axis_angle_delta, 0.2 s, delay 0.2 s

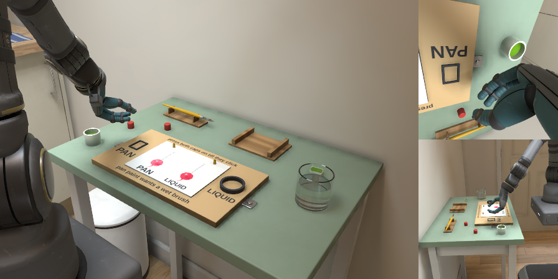R 444 223 891, 81 -35 -48, -9 73 -68, 13, tips 13 27 104, 20 52 105, 6 52 105. Base. Camera -77 -404 1248, 71 53 -47, 60 -80 1

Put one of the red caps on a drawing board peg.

position: 2.6 3.1 0.0; rotation: 0.84 0.09 -0.54 31.8; gripper: 1.3; thumb: 0.0 0.0 0.0; index: 0.0 0.0 0.0; middle: 0.0 0.0 0.0
base: 0.0 0.0 0.0
